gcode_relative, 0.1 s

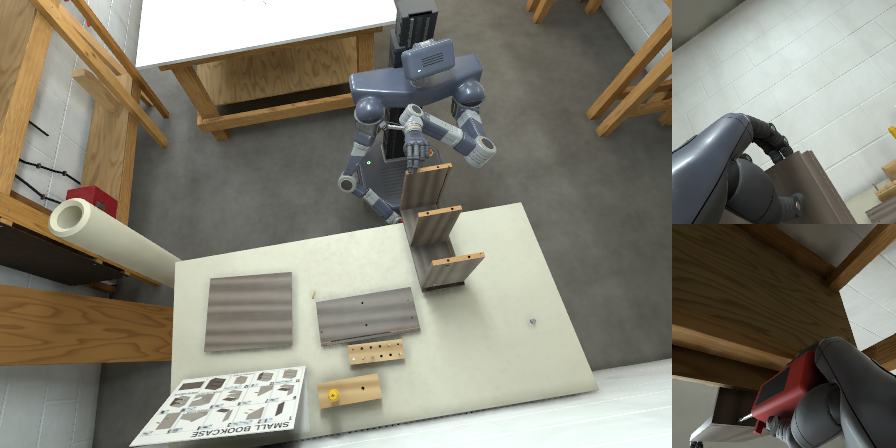R 505 -123 623, 3 -4 100, 93 36 -1, 35, tips 12 23 124, 18 73 125, 4 74 125, -13 64 121, -27 68 109. L 478 -141 1025, 89 -15 -42, -42 5 -91, 39, tips 15 -20 124, 24 -73 125, 7 -74 125, -10 -40 66, -21 -39 60. Base. Camera 1071 -395 2031, -40 -2 -91, 14 99 -8

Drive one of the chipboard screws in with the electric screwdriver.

T1 G91 G1 X0.0 Y0.0 Z0.0 A0.0 B0.0 C0.0 S20.3
T2 G91 G1 X0.0 Y0.0 Z0.0 A0.0 B0.0 C0.0 S24.0
